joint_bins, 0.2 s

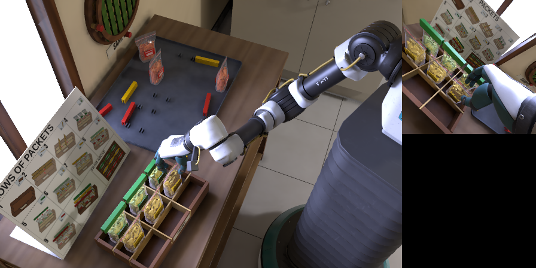R joints 8 28 101 -3 -87 61, 447 -454 947, 5 3 -100, 51 -86 0, 32, tips 15 23 124, 24 70 125, 6 70 125, -10 40 66, -22 39 60. Torso joints 441. Base. Camera 844 68 2044, -41 -41 -82, -72 70 0

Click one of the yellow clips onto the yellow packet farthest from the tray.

133 133 137 133 115 126 86 128 128 128 128 128 128 128 128 128 128 128 128 128 128 128 128 128 128 128
